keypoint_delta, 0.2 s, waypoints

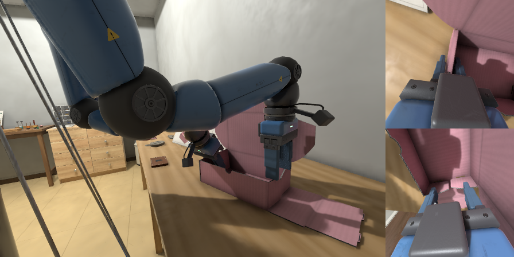R 200 187 399, 0 100 0, 74 0 67, 64. L 69 235 558, 42 82 38, 67 0 -74, 23. Base. Camera 264, -1 18 98, 100 7 0

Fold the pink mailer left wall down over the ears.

R501507499499500499499501499 L501496499506498499499498507 B500500500
